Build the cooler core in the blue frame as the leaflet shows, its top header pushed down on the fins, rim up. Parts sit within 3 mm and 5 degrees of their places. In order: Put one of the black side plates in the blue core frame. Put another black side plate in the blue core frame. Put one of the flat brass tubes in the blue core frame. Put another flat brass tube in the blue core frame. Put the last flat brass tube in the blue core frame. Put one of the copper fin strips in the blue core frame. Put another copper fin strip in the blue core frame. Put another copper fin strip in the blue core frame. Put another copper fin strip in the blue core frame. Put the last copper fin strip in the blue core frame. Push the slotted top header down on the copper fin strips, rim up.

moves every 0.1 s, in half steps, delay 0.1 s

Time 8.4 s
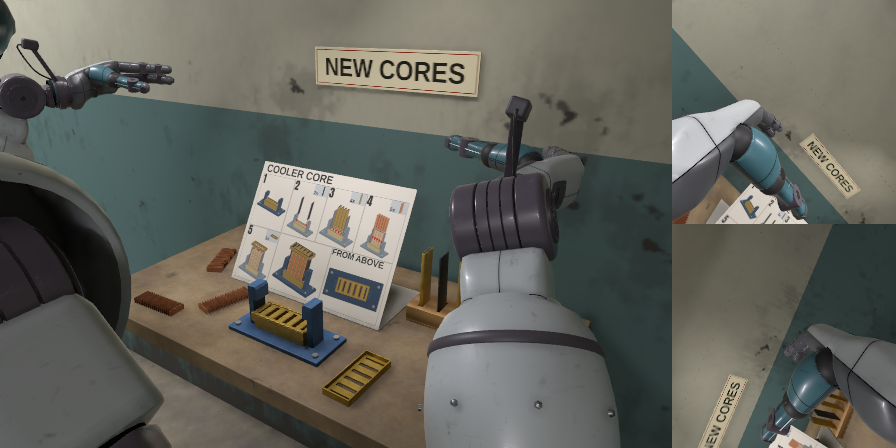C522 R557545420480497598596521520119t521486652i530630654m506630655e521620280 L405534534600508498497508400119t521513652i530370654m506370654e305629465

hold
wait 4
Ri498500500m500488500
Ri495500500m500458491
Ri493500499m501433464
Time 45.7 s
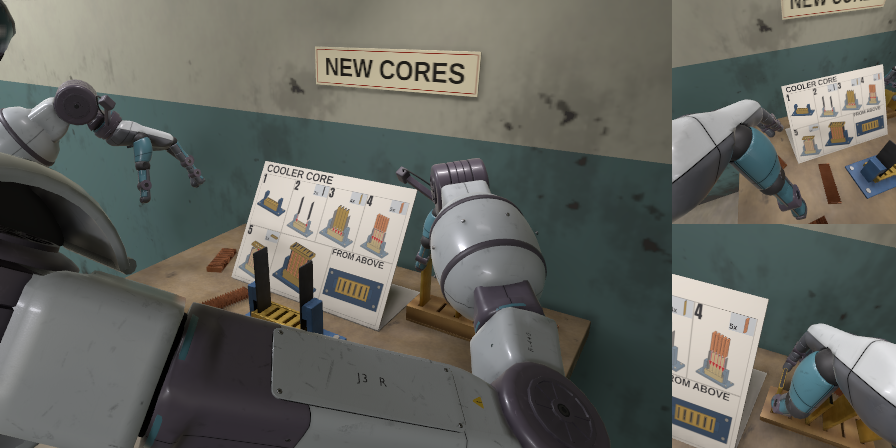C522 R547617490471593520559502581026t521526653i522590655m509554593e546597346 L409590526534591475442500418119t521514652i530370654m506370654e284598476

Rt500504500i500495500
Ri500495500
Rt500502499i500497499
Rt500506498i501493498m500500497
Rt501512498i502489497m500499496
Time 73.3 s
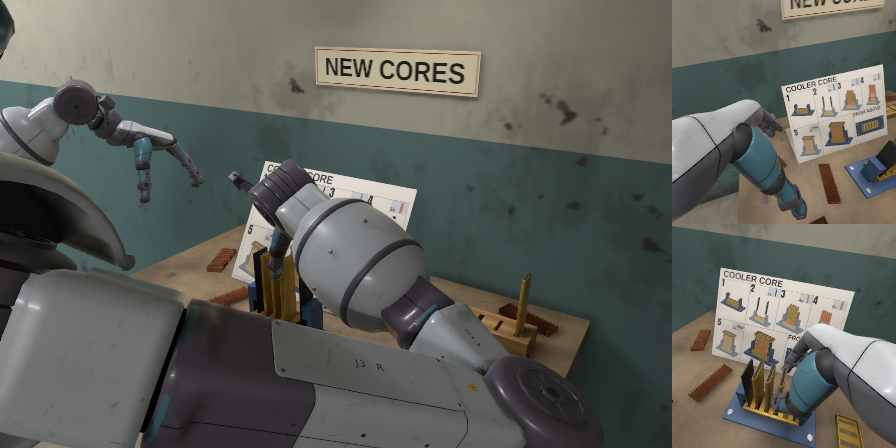C522 R477612471467592523560501580029t522524653i522591655m509555580e545596348 L410590526534591475442500418119t521514652i530370654m506370654e284597476

Rt500498500m500500507
Rm500500508
Rm500500507
Rm500499506
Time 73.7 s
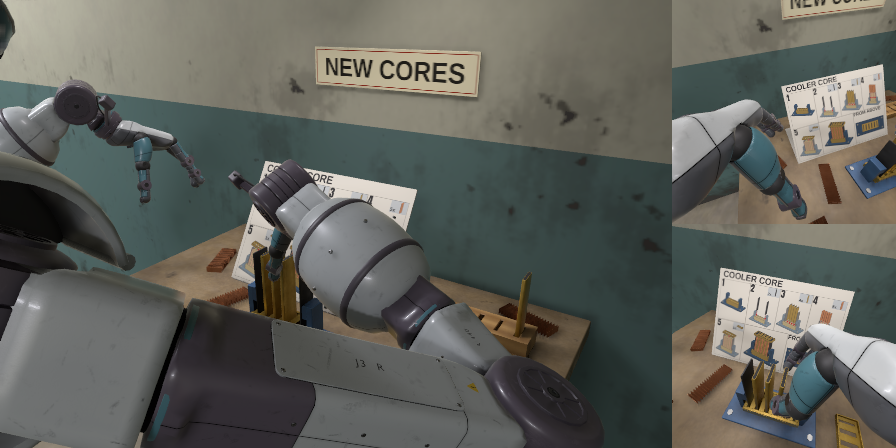C522 R477612471467592523560501580032t522522653i521594655m509555590e545596348 L410590526534591475442500418119t521514652i530370654m506370654e284597476

Rm500500502
Rm500500501
hold
hold
R500470500t500498500i500503500
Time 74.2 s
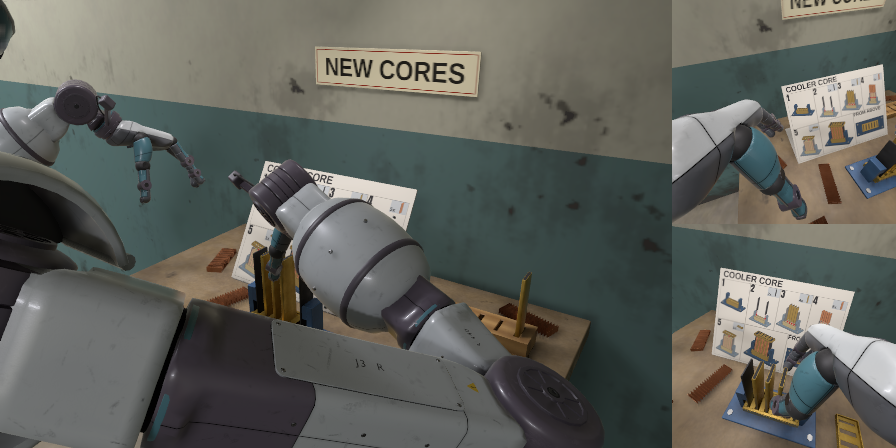C522 R477612471467592523560501580032t522522653i521594655m509554592e545596348 L410590526534591475442500418119t521514652i530370654m506370654e284597476

R502438499
R513406498i500502500e516452518
R529400496e520444508
R561412493501500502500e522446479
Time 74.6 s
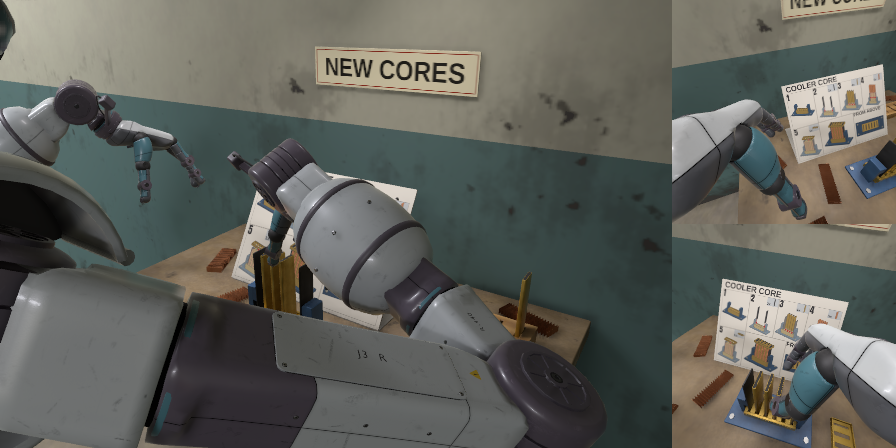C522 R479599471467592524560501580035t522520653i521596655m509554592e548588350 L410590526534591475442500418119t521514652i530370654m506370654e284597476

R591442489e523460449
R612472489e519472430
R618492487e514480426
R618502487e511484426
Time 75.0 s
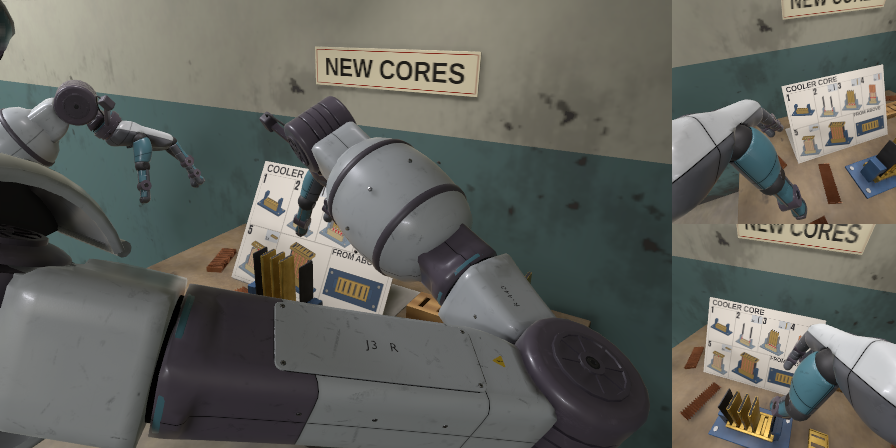C522 R497589469467591524560501580035t522520653i521596655m509554592e552582338 L410590526534591475442500418119t521514652i530370654m506370654e284597476

R618506487
R620506488501498502500
R620506488
R620506486
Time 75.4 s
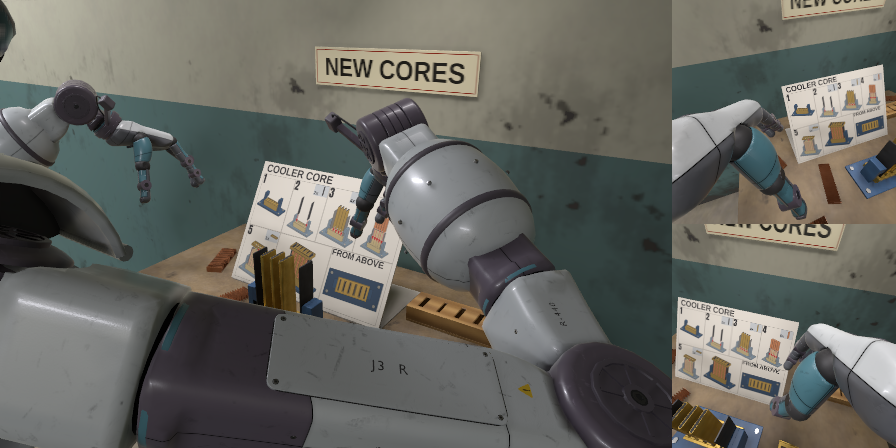C522 R521589467465591524559502581035t522520653i521596655m509554592e553580326 L409590526535591475442500418119t521514652i530370654m506370654e284598476

R618506487e502484462
R618504487
R617504488
R618506487
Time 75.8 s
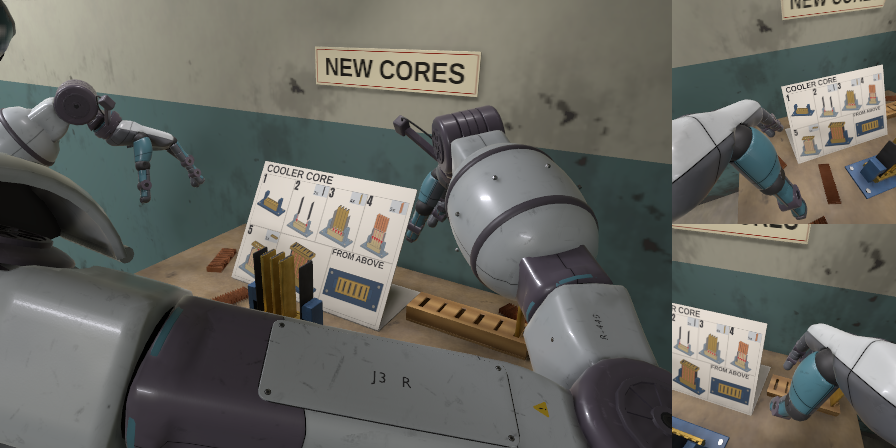C522 R546590465465591524559502581035t522520653i521596655m509554592e553577320 L410590526534591475442500418119t521514652i530370654m506370654e284598476

R618506487
R618508487
R617510488502500499500
R608530489e500500507
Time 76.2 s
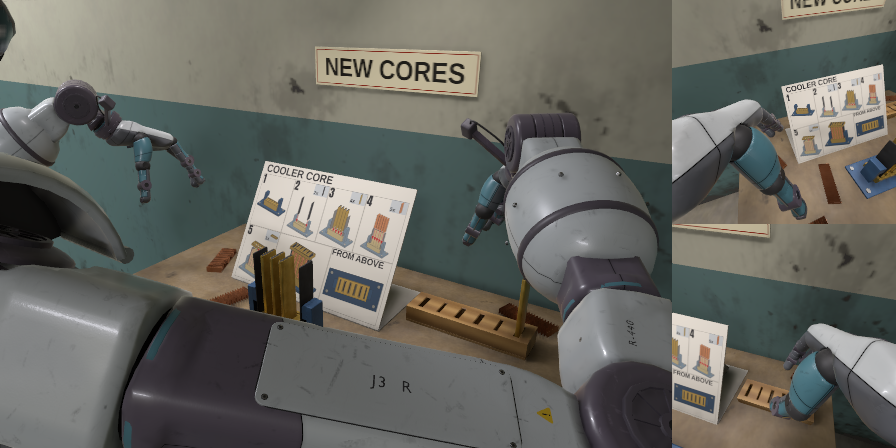C522 R570592462464590524559502581035t522520653i521596655m509554592e553577320 L410590526534591475442500418119t521514652i530370654m506370654e284598476

R596552490
R570580492500500500500
R543600494
R516594498
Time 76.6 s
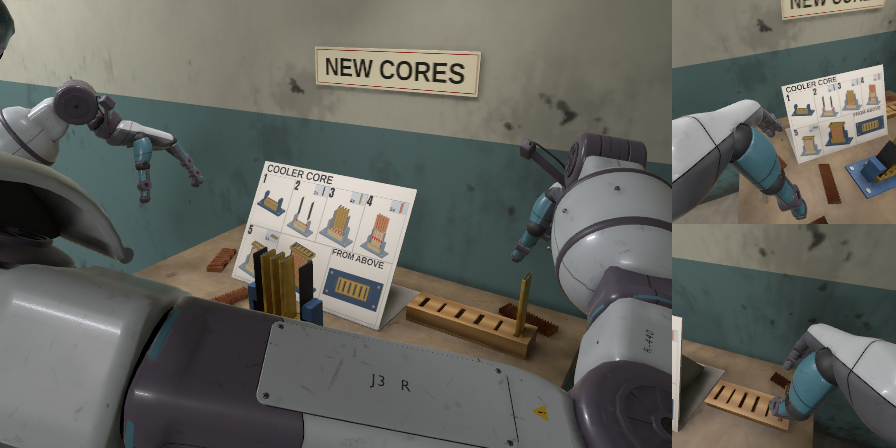C522 R587604461463590524558502582035t522520653i521596655m509554592e552581321 L410590526534591475442500418119t521514652i530370654m506370654e284597476

R504570499
R498536501
hold
R498500501
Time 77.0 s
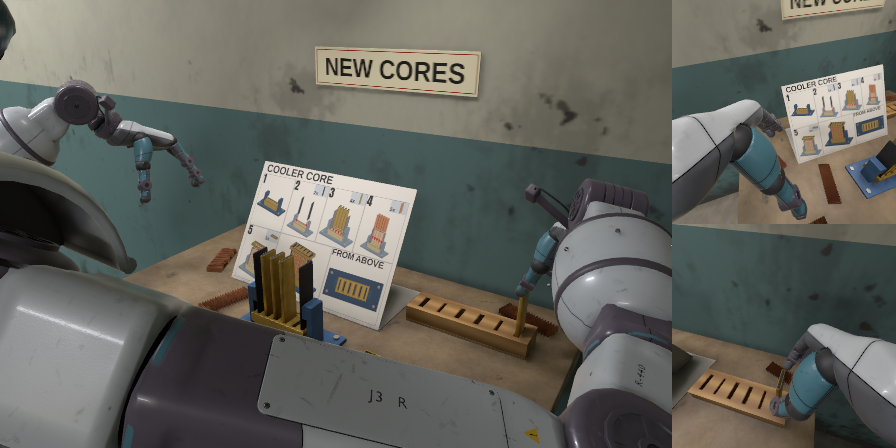C522 R589616461464590524558501581035t522520653i521596655m509554592e551584321 L410590526534591475442500418119t521514652i530370654m506370654e284597476

hold
R500502500t500502500i500498500
R500504503500502500500t499505500i500495500
R498506504
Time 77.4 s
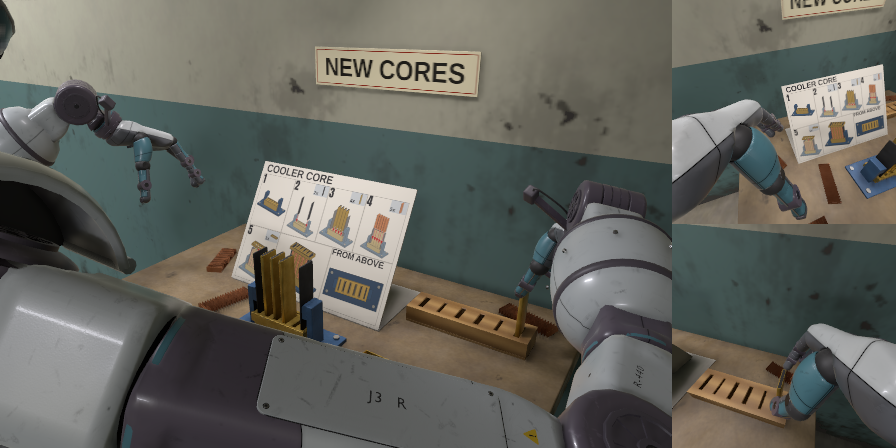C522 R588616461464590525559501581032t521522653i522594655m509554592e551584321 L410590526534591475442500418119t521514652i530370654m506370654e284597476

R498504504502502499500t500505500i501495500
Rt500504500i500495500
Ri500496500
Rt500503500i500496500
